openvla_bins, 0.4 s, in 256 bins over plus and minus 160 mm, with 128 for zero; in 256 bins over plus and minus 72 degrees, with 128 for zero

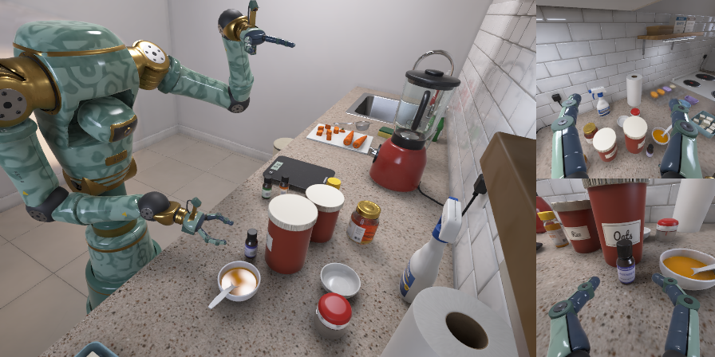R -96 122 647, 94 34 4, -16 52 -84, 52, tips 0 -31 96, 0 31 97. L 6 -265 572, 53 59 -61, -84 32 -44, 83, tips 0 50 96, 0 -49 97. Camera 520, 9 -84 -54

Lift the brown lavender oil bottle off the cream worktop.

145 140 133 128 128 128 160 128 128 128 128 128 128 128 128 128 128 128 128 255 128 128 128 128 128 128
